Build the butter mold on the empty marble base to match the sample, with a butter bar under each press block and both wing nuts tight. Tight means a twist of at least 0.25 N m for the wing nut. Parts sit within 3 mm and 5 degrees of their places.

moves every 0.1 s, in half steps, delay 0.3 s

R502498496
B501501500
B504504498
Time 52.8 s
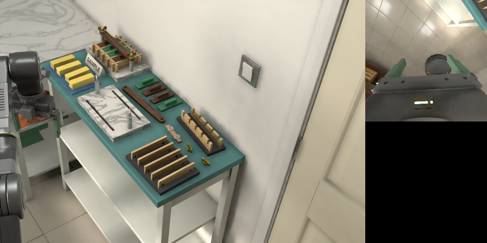C541 R415742502500600500599500485110e420708412

B509509496
B514514494
B518518493
B522521491
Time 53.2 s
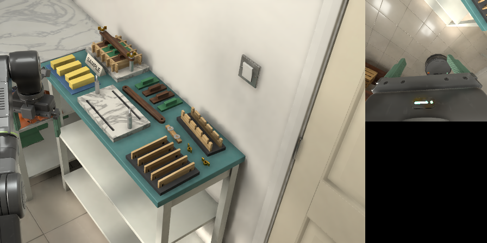C541 R415742504500600500599500485110e419708415

B526525490
B530529488
B534533487
B537536485
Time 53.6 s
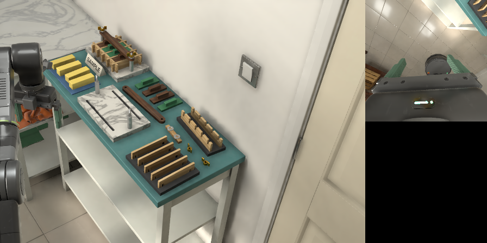C541 R414742516500600500598500482110e416708427

B540538484
B543541483
B546543482
B548545481
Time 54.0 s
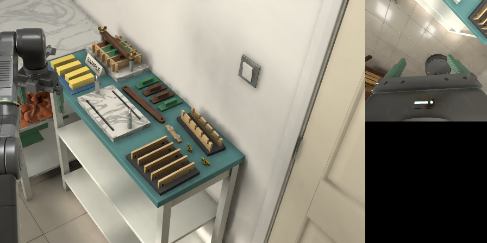C541 R412742534500600500598500478110e411708441

B550547480
B551549479
B552550479
B553550479
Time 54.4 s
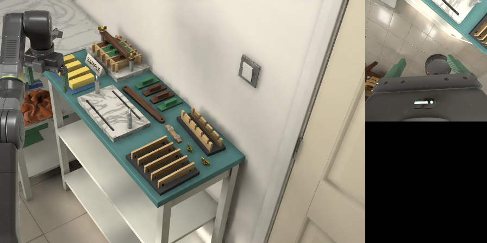C541 R412742563500600500596500472110e404708474

B553550479
B553550479
B552550480
B551549480
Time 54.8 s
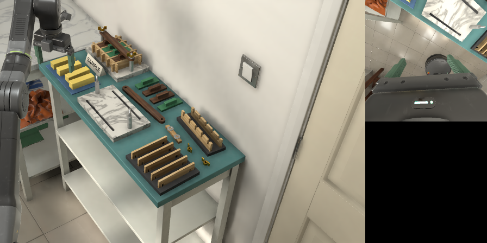C541 R413742592500600500594500466110e400708504

B550547480
B548545481
B546544482
B544542482
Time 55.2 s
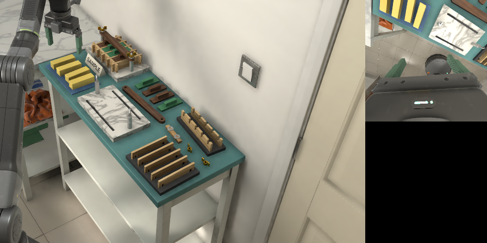C541 R415742621500600500592500460110e397708533

B541539483
B538536485
B534533487
B530530488
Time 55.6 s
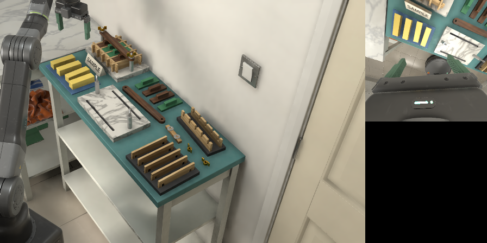C541 R419742642500600500590500456110e396708552

B527526489
B523522491
B519518492
B514514494
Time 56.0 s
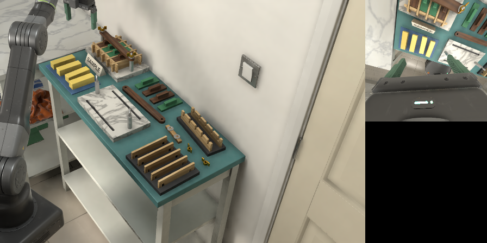C541 R422742660500600500588500452110e396707572

B510510496
B505505498
hold
hold
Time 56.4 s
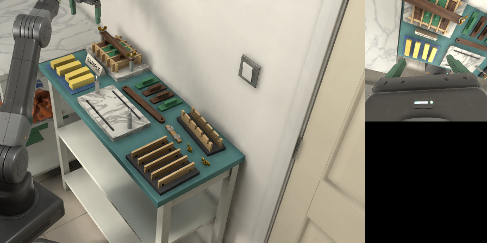C541 R425742670500600500587500450110e397707585

hold
hold
R499514491500490500500
R497528481500480500500
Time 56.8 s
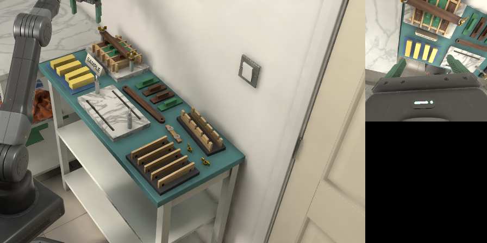C541 R425742670500600500587500450110e397708586

R495544470500468500500
R494558463500460500500
R493570458502452501500
R492578456502446501500
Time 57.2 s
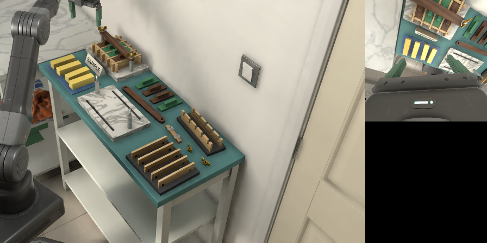C541 R424748667500600500593500463110e396701580

R493580454500444500500
R492580456500444500500
R492582456500444500500
R493580454500446500500
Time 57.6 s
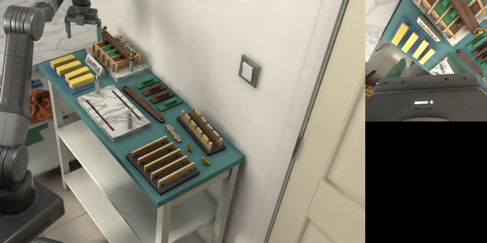C541 R423765659500600500600500502110e395693571

R492574458500450500500
R494564463500456500500
R495550470501464498500
R497538477500472500500
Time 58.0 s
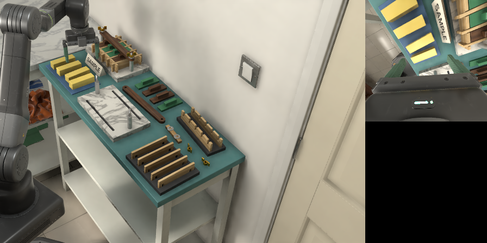C541 R421783649500600500591500542110e394690568

R498524484500482500500
R500514489500490500500
R499504493
hold
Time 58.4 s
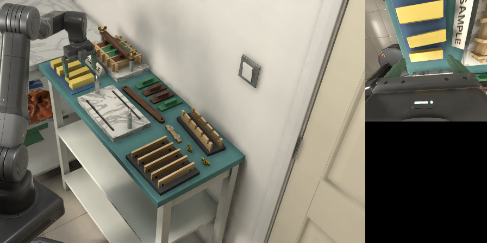C541 R420793645500600500580500561110e394690568

R501498498
hold
hold
hold
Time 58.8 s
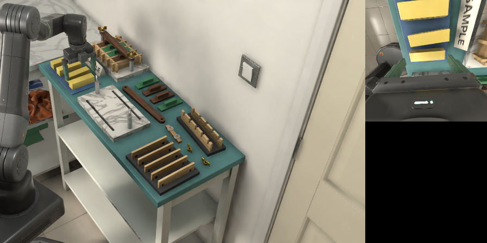C541 R420793644500600500578500562110e394690568

R500496496
hold
hold
hold
R503510499
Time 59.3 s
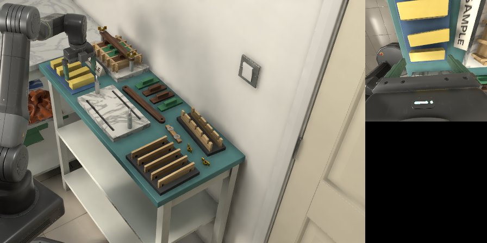C541 R420793644500600500579500562110e394689567

R504522500
R504524500
R503520499
R501522498
R499524497
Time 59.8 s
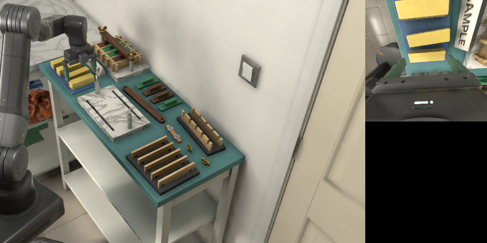C541 R420796644500600500579500562110e394690569

R499520497
R499514497
R501508498
R501504498
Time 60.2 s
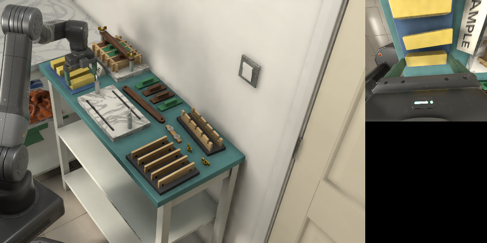C541 R421802644500600500579500562110e394693571

hold
hold
hold
R501498498502500501490
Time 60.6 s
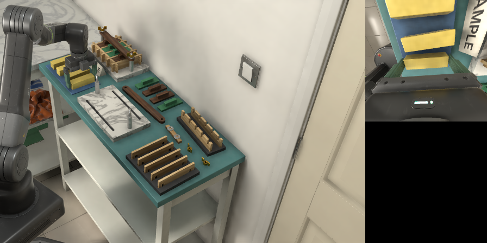C541 R421804644500600500579500562110e394693572

hold
hold
hold
hold
R499498497500500500494
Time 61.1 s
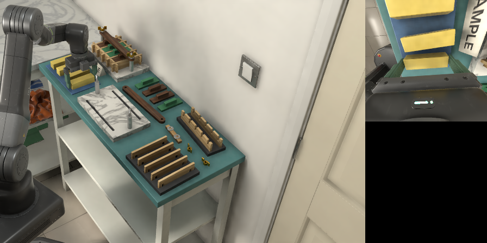C541 R421804644500600500579500562105e395693572

R500490496
R503474493
R510454487
R518438477
R526428468
R535420458
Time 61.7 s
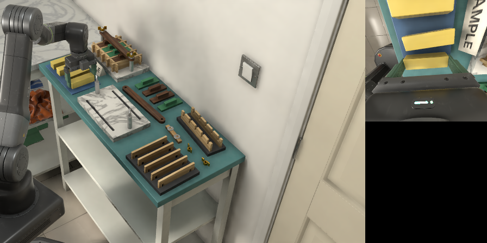C541 R421800644500600500579500562104e395691569

R539418453
R541422448
R548440442
R556464432
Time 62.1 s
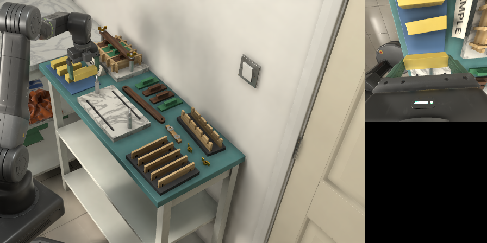C541 R427784636500600501579500562104e396683558

R561490426498502499500
R562512424
R561528426
R559538429
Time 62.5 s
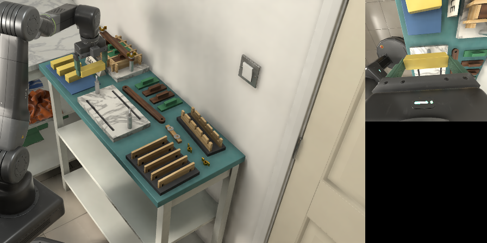C541 R438774623500600501579500562104e399678547

R557544430
R555544430
R553540433500502500500
R549538440
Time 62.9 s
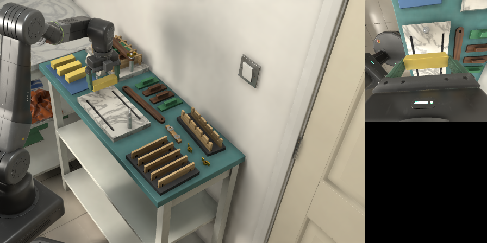C541 R452781607500600500579500561104e405677542

R540532450
R529524460501500498500
R520516472
R514508482
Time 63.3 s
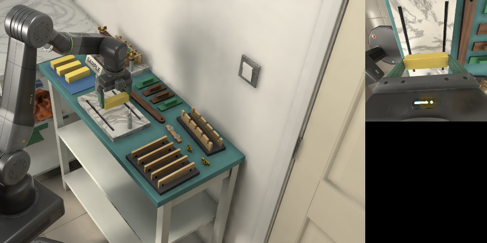C541 R463790594499600500580501561104e411677541

R506504490
hold
hold
hold
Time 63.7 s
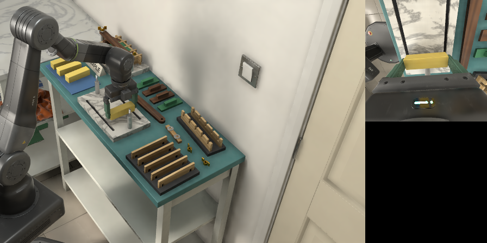C541 R467794589500600501580500561104e413678540

hold
hold
R498498499
hold
R498498499
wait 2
R498506499
R498516499
R498520499
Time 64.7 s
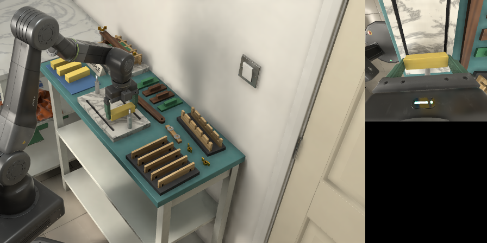C541 R467794589500600501580500561104e413678540

R499516497
R499512497
R498508499
R498504499
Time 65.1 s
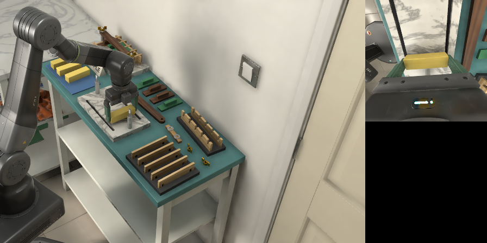C541 R467798589500600500580500561104e414679542

R499502497
R499500497
hold
hold
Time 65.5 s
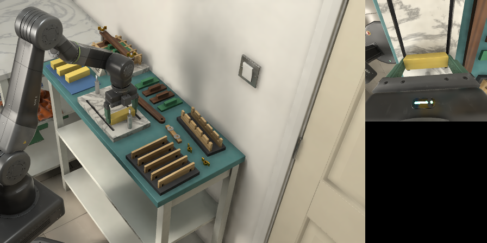C541 R467799589500600501580500561104e415679543

R498498499500500500514
hold
hold
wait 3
R499490497
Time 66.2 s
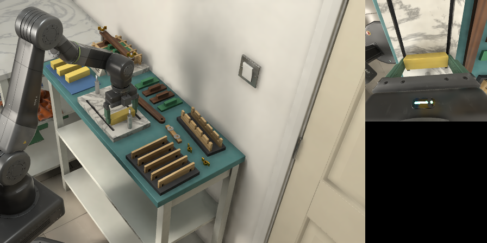C541 R467799589500600500580500561110e415679543

R499474497
R492460508
R479452524
R463464543
R448484563500498500500
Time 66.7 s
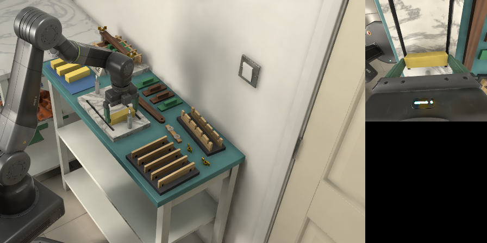C541 R467796589500600501580500561110e413678541

R439498574500496500500
R436502577500496500500
R436504575
R436504575500496500500
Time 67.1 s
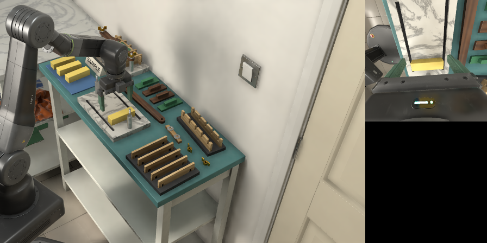C541 R458790600500600500579500561110e407678544

R437502574
R437502574502498501500
R439502574502498501500
R438504576502496501500
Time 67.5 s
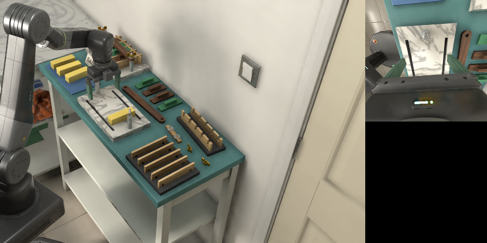C541 R445791617500600499577500563110e403681553

R438504576
R439502574500496500500
R441502571
R445502564502498501500
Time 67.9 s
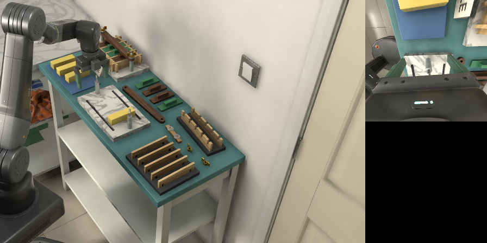C541 R431792634500600500576500565110e397686563

R456502553
R466500540502498501500
R475500529
R485498515
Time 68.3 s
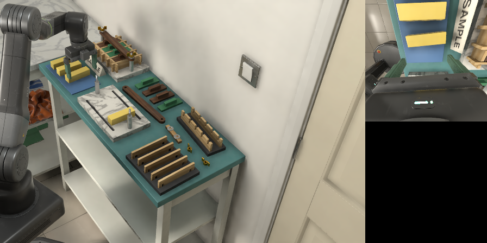C541 R420793648501600500575500566110e393691570

R495498507
R499498502
hold
R499498497
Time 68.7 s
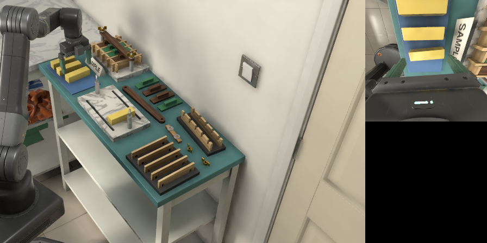C541 R414793655500600500574499567110e391695574

hold
hold
hold
R503498497
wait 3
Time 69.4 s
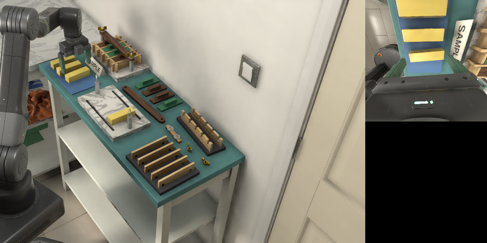C541 R414793656500600501574499567110e391695574

R502510496
R502524496
R502532496
R501534498
R502530496
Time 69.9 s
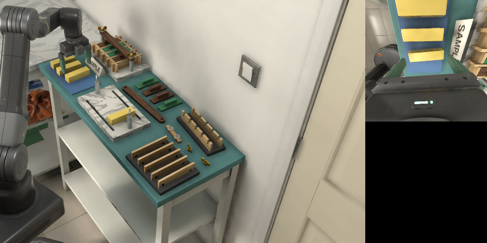C541 R414795656500600501574499567110e391696575

R501522498
R501512498
R499506497
hold
